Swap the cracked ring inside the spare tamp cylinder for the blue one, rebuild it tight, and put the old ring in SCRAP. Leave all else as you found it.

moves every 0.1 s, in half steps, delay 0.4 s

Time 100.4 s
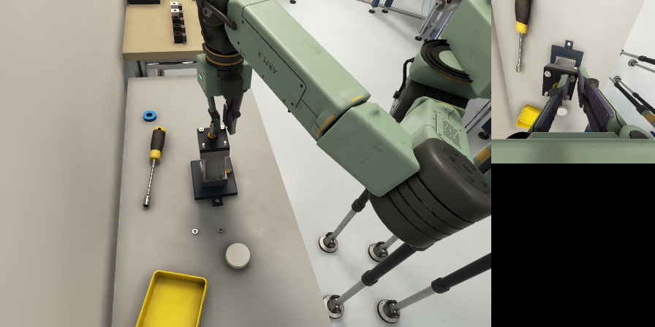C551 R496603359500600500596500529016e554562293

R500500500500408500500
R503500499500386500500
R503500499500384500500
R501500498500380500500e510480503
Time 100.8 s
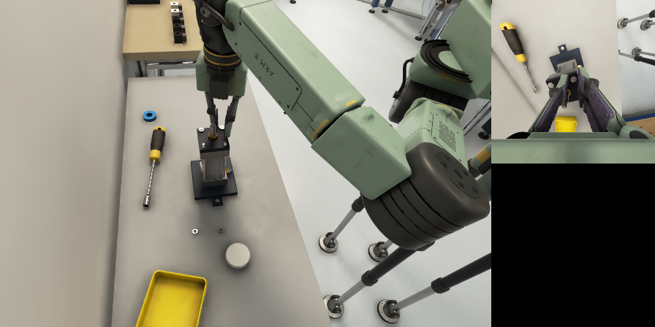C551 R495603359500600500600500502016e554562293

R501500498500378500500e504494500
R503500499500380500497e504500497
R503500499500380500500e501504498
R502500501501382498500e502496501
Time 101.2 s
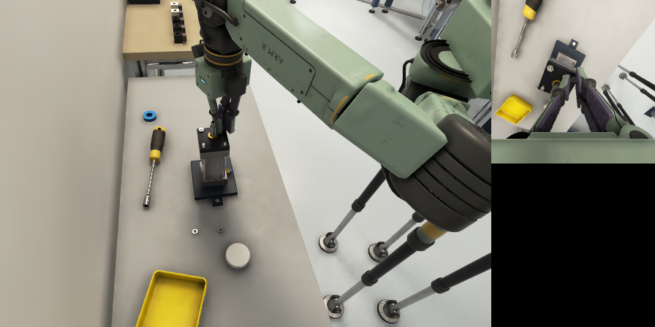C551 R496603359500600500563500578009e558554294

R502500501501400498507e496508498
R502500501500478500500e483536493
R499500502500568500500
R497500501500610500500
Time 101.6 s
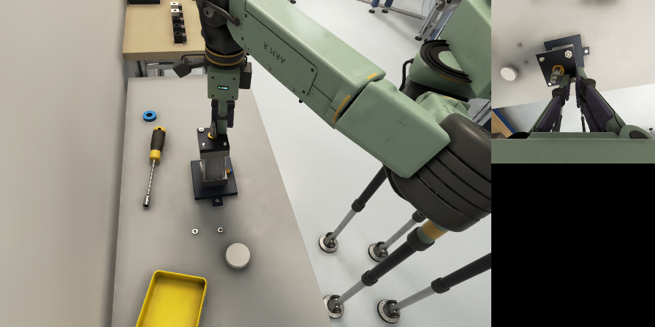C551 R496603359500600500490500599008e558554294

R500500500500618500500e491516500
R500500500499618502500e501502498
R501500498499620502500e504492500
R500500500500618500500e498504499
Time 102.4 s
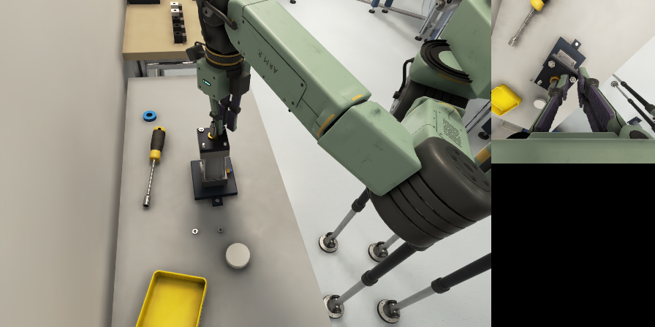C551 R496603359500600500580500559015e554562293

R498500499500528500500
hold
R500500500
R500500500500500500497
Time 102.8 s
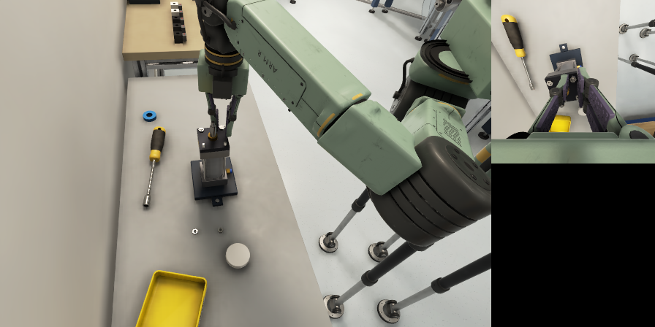C551 R495603359500600500599500489010e554562293

hold
hold
hold
R500500500500450500500
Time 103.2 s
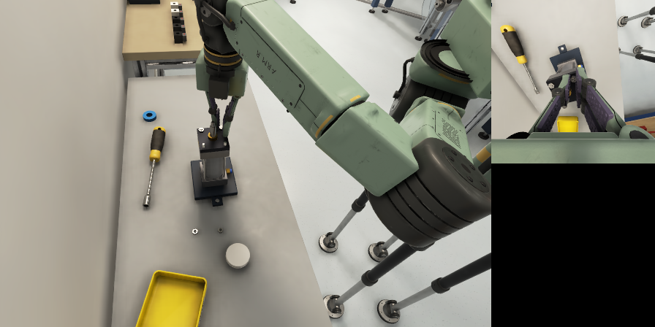C551 R495603359500600500599500486009e554562293

R501500498500400500500
R501500498500384500500
R501500498501382498500e515468506
R501500498501380498500e509480505
R501500498498380499500e502496501
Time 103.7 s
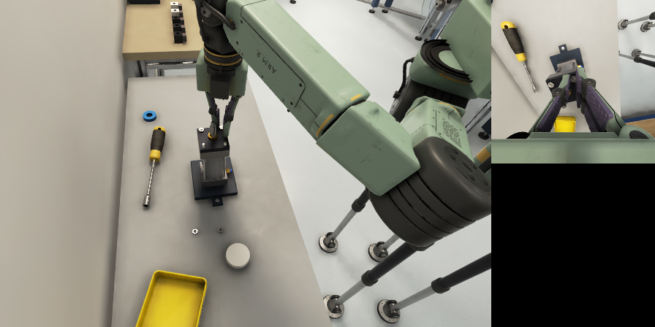C551 R495603359500600500600500501008e555561293

R501500498498382499500e502496501
R503500499500382500500e500500500
R503500499500382500500e501502498
R502500501500396500507e498504499
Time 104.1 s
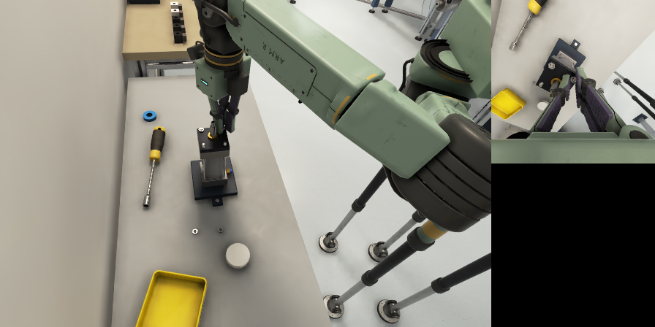C551 R496603359500600501553500585008e558554294

R500500500500476500500
R499500502500566500500
R499500502500604500500
R500500500500612500500
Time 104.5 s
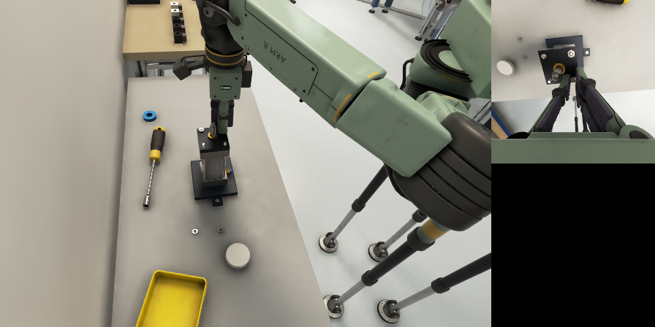C551 R496603359500600500479500598008e558554294

R500500500500612500500e492518498
R498502499500610500500
R501500498499612502500e503498499
R500500500499604502491
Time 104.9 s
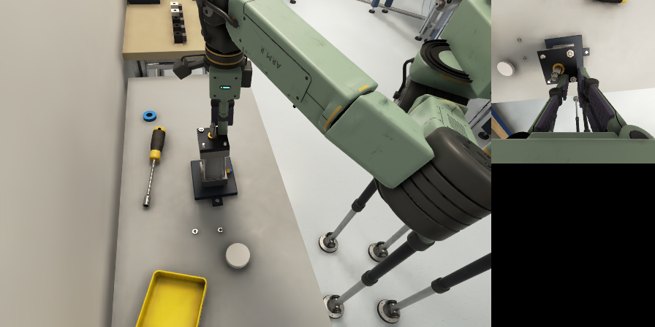C551 R496603359500600500503500600015e556559293

R498498499500566500500
R496500500500520500500
R498502499500460500500
R502500496498410499500e519460503
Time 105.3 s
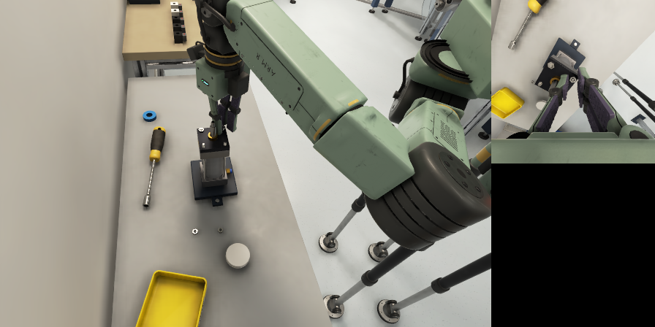C551 R496603359500600500583500556015e554563293

R502500496498390499500
R503500499500386500500
R503500499500386500500e514474503
R503500499501384498500e507484504
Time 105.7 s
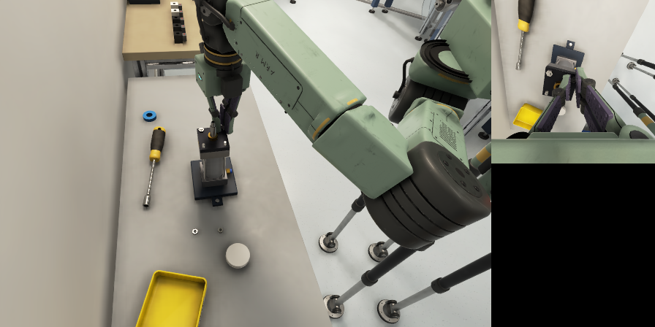C551 R495603359500600501581500559007e555560293

R503500499501388498500e500500500
R503500499498402499508e500498500
R502500501498482499500
R501500503500570500500
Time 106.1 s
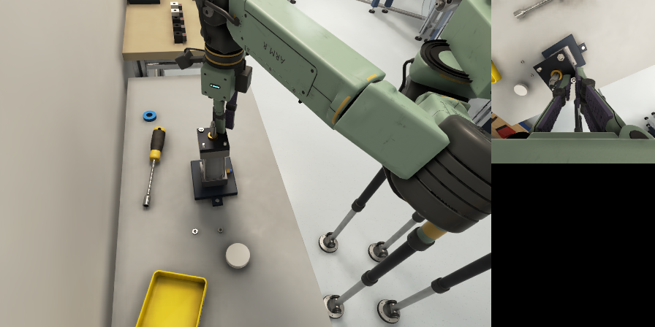C551 R496603359500600500509500600007e558554294

R501502503500610500500
R500502500500620500500
R498500499500618500500e491518500
R498500499500616500500e496508500
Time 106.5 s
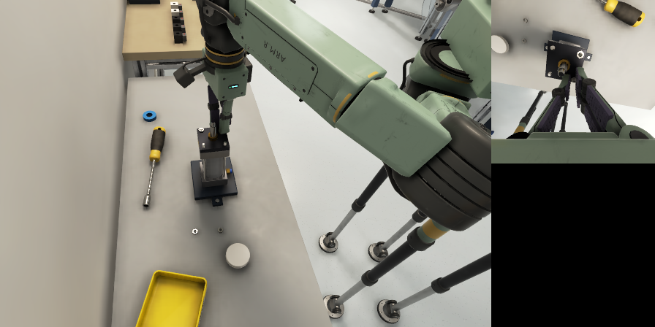C551 R496602359500600500465500594011e558554294

R501500498499618502500e503498499
R500500500500618500500e500498500
R500500500500618500500e501494503
R497500501500610500492
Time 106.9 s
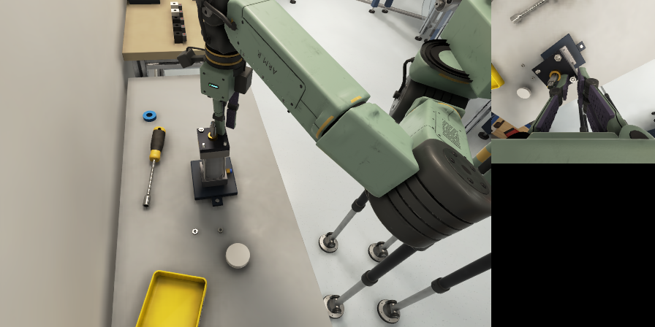C551 R496603359500600500557500582015e554562293

R498500499500568500500
R497500501500518500500
R498500499500458500500
R499500497500406500500
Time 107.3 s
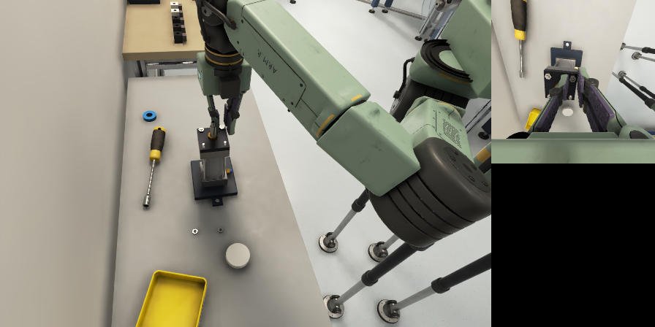C551 R496603359500600500600500508015e554563293

R502500496500384500500
R502500496498378499497
R502500496498380499500e516468504
R504500497498380499500e510482503
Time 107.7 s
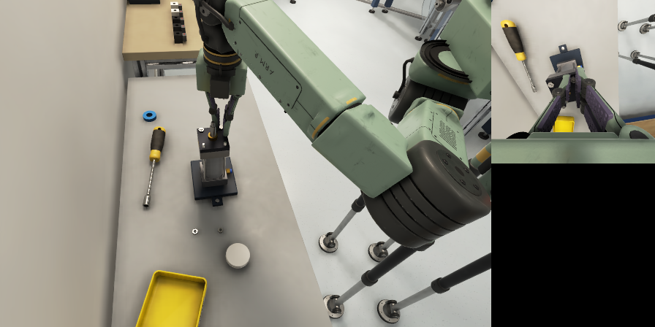C551 R495603359500600501600500501007e554563293

R503500499500378500500e502498501
R503500499501378498500e502498501
R503500499501382498500e502496501
R503500499498396499509e500498500
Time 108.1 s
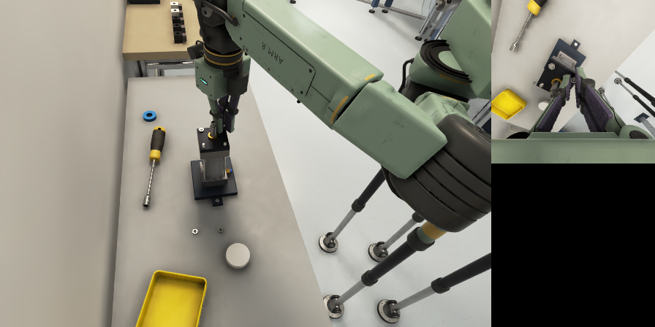C551 R495603359500600500555500584007e558554294

R502500501498478499500
R501500503500568500500e479542493
R499500502500610500500
R500500500500616500500e481538497
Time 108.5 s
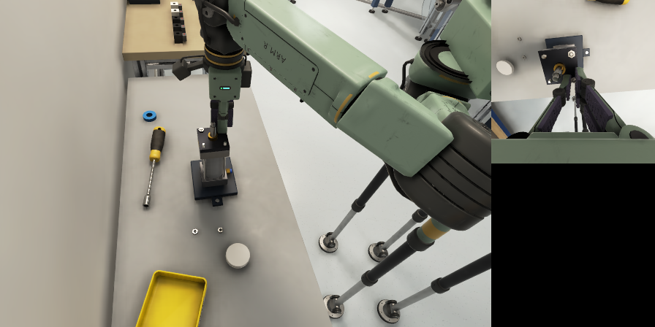C551 R496603359500600500469499595007e559553294

R500500500500618500500e494512499
R498500499500616500500e497502501
R498500499500618500500e500498500
R500500500499616502500e504494500
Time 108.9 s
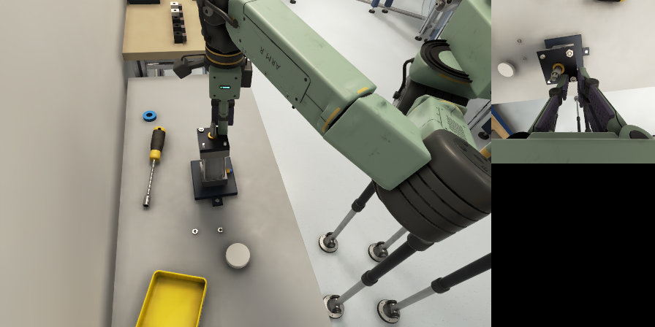C551 R496602359500600500517500599016e554562293

R500500500499616502500e503498499
R498500499500610500491e498506499
R496500498500568500500
R497500501500522500500
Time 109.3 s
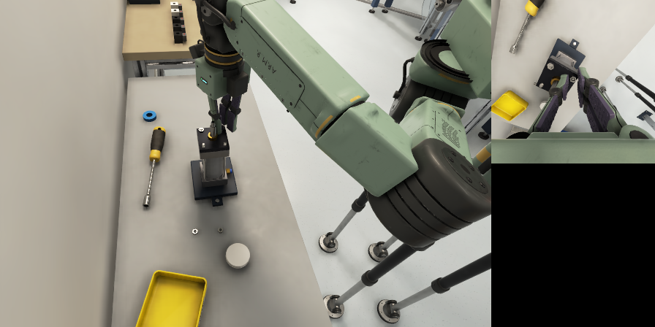C551 R496602359500600500581499558016e554562293

R499500502500458500500e510476503
R498500499500406500500
R498500499500384500500
R498500499500378500497e519460508
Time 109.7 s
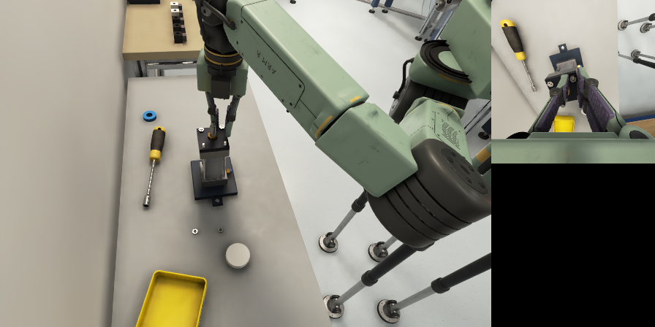C551 R496602358500600500599500488010e554563293

R498500499500380500497e510482503
R498500499500380500497e503498499
R498500499500378500497e501500498
R498500499499378502497e499504497
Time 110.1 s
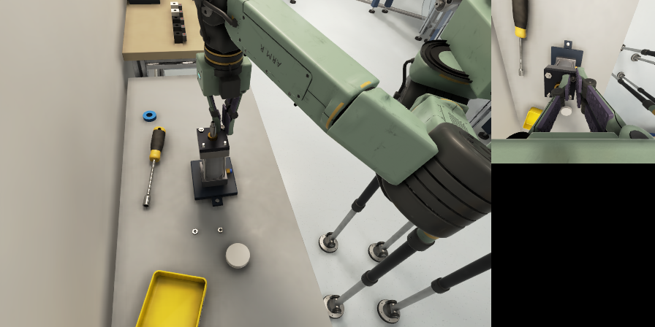C551 R496602359500600500585500552009e558554294

R498500499499380502497e498504499
R499500497500386500497e500502500
R499500497500430500497
R499500497498472499497
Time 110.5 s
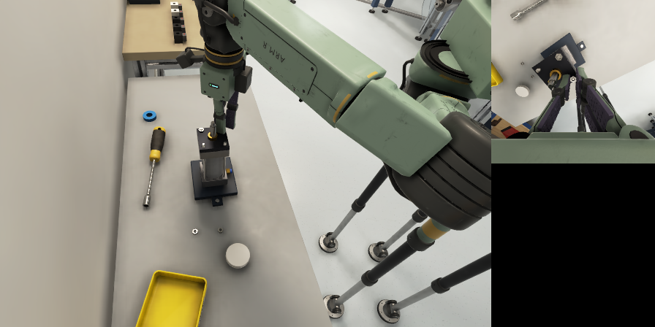C551 R496602359500600501514499599009e558554294

hold
R499500497500498500497
R499500497500506500506
R499500497499546502500
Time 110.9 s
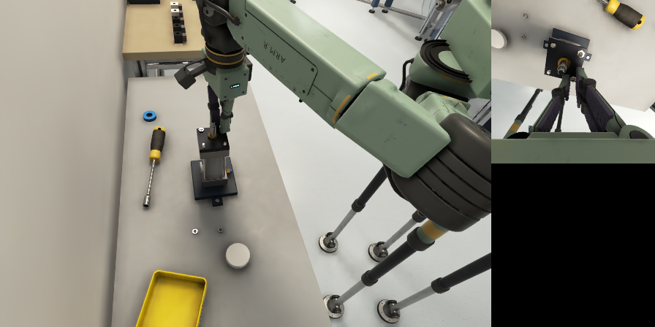C551 R496602359500600501453499588009e558554294

R500500500499588502500
R501500503500608500500
R500500500498610499500
R500500500499612502500e492518498
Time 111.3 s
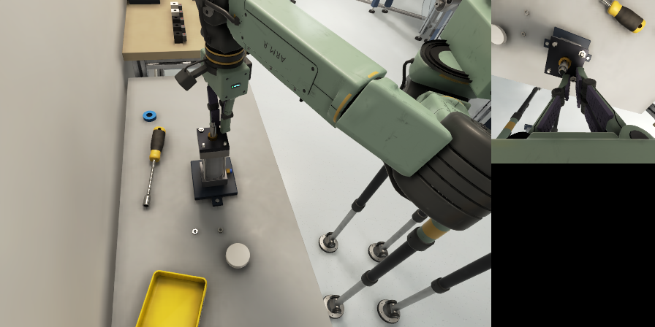C551 R496602359500600501456500590012e558555294

R500502500500614500500e498504499
R501500498500614500500e502496501
R498500499500606500492
R498500499499568502500e498504499
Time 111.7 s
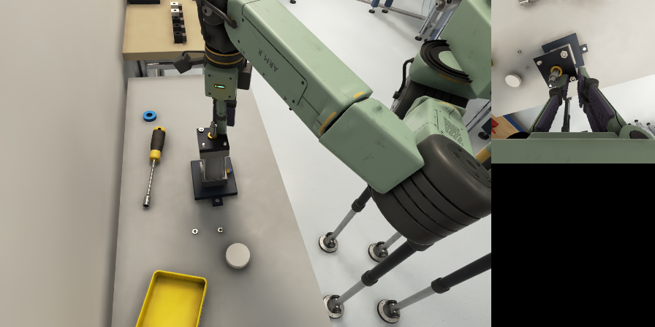C551 R496602359500600500523500597015e554562293

R498500499500520500500e506486501
R501500498500458500500
R501500498500410500500
R503500499500388500497
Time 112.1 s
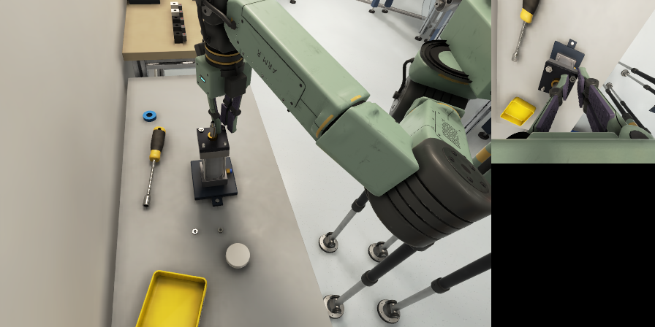C551 R496602359500600500587500549014e554563293

R503500499501384498500e517462507
R503500499501386498500e504490502
R504498500499384497500e502494501
R504498502499384497500e499498502
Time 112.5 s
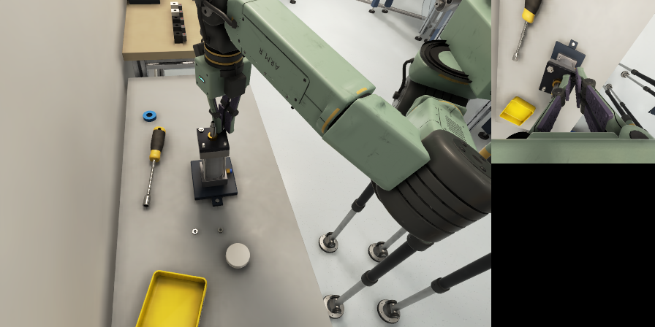C551 R495602359500600500567500574008e558556294

R504498502500400500509e502498501
R503500504500482500500
R501500503500572500500
R497500501500610500500
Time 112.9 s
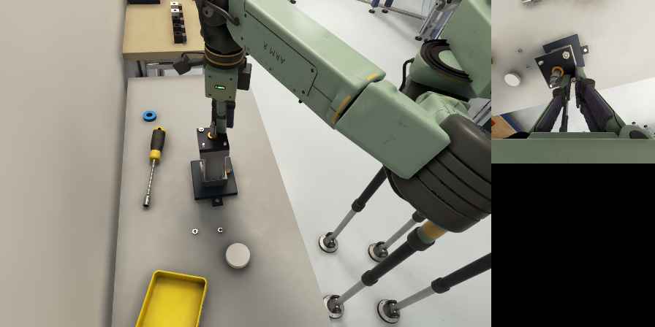C551 R496602359500600500488500599007e558553294

R499500497500618500500
R501500498500616500500e492518498
R500502500500616500500e497502501
R500500500499616502500e499496502
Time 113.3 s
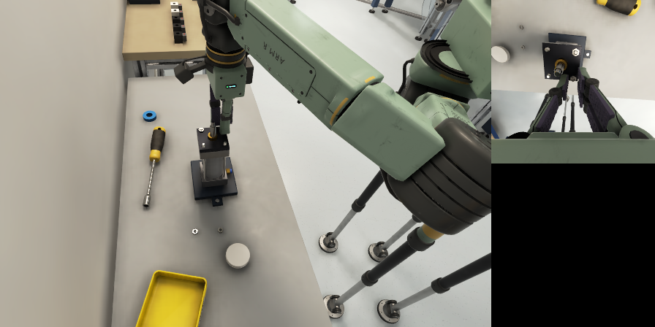C551 R496602359500600500483500599016e557557294

R500500500499620502500e497502501
R498500499500616500500e499500502
R498500499500612500491
R498500499500570500500e496506500
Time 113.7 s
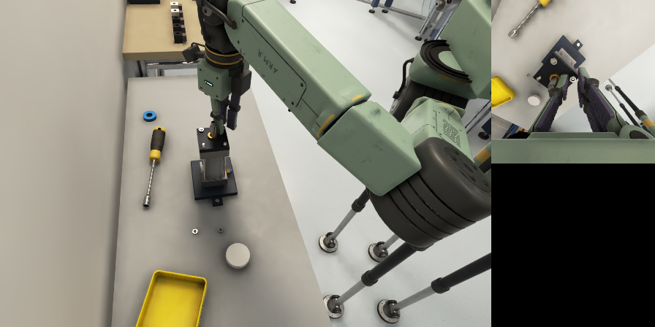C551 R496602359500600501574500567016e555562293

R497500501500518500500e504486502
R498500499500456500500
R501500498500406500500
R501500498498384499500
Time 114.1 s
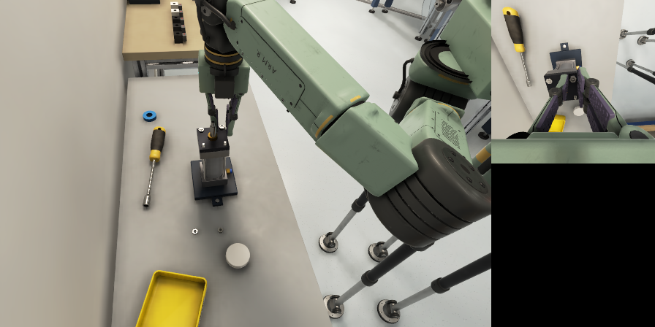C551 R496602359500600501600500492014e554563293

R503500499498380499497
R503500499500378500500e508486502
R503500499500380500500e503500499
R503500499501382498500e498504499
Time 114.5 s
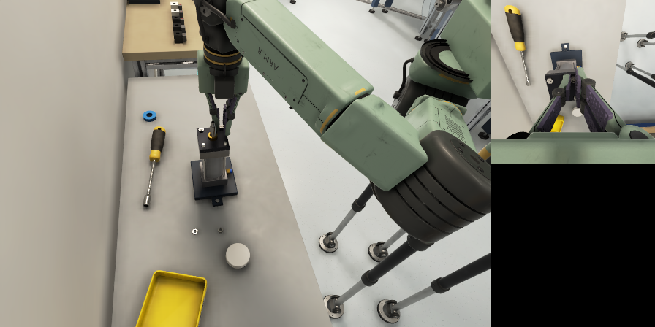C551 R495602359500600501595500532007e557556294

R504498500501382498500e502498501
R504498500500380500500e500500500
R504498502500394500509e492514498
R501498503501474498500e482532495
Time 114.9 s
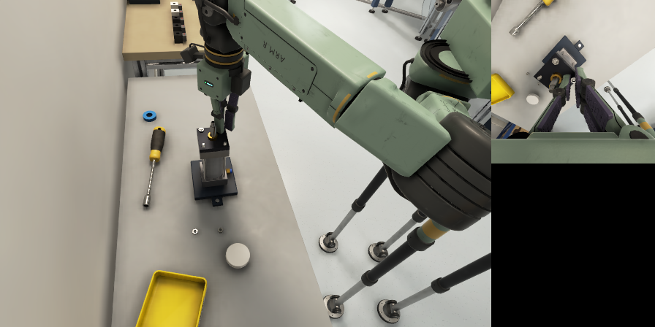C551 R496602359500600500534500594007e558553294

R499500502501552498500
R499500502500592500500
R499500502499598502500
R500500500499596502500e495508502
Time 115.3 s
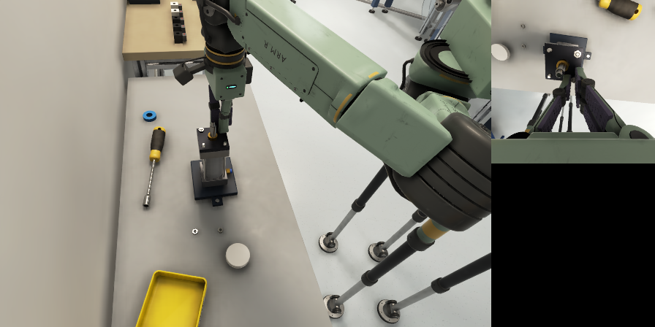C551 R496602359499600500458500591009e557556294

R500502500500592500491
R498500499500558500500
R498500499500518500500
R499500497498468499500
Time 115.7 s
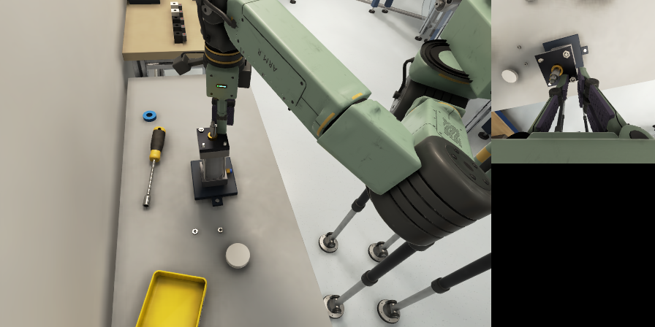C551 R496602359500600500513500599016e554562293

R501500498500428500500
R501500498500410500500
R502500501500408500497
R502500501500408500500
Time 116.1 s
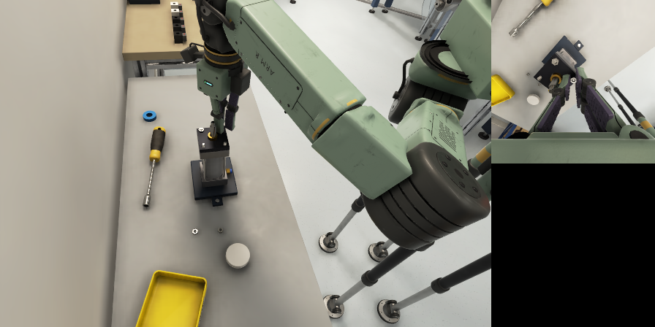C551 R496602359500600500552500586008e554563293

R502498501500408500500e512476504
R502498501501408498500e504492502
R500500500501414498500
R500498500500448500500
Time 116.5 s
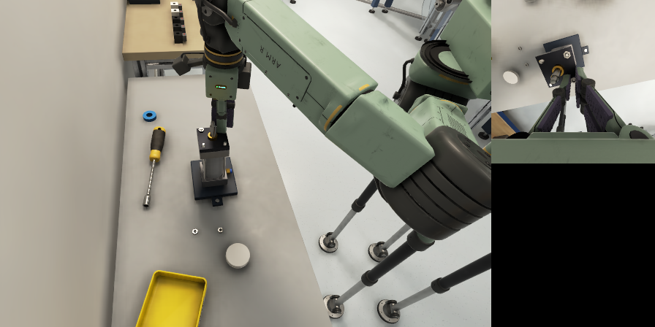C551 R496602359500600500488500599007e558555294

R500494500
R500496500500498500500
hold
hold
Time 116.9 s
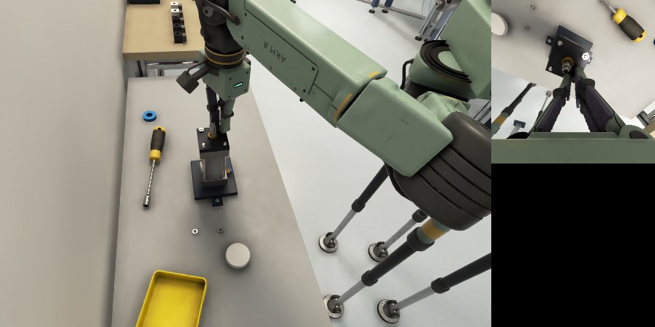C551 R496602359500600501435500576006e559553295

R500484500
R500466500
R500448500
R499442502
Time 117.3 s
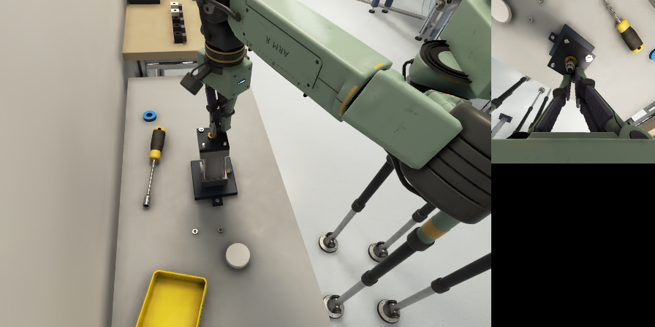C551 R496601359500600500429500570006e559551295

R494454511500504500500
R483472523500510500500e470498518
R467492544498512499500e436526527
R454508564498512499500e421528541
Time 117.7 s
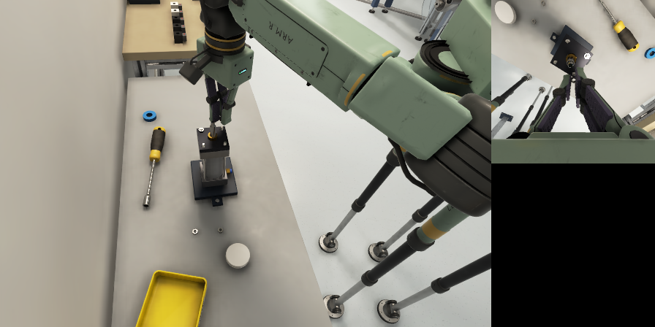C551 R496593359500600500429500571006e560547297

R446526580500510500500e423518554
R444542583500510500500
R447564576500510500500
R453582566501512503500
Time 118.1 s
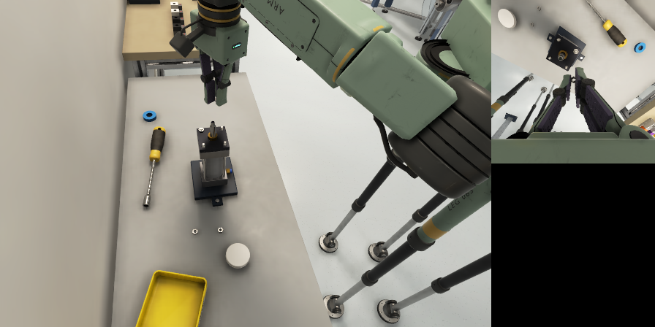C551 R491588366500600500434500575006e548550303

R462600552501512503500
R473608538501510503500
R482612524501510503500
R489612517501512503500
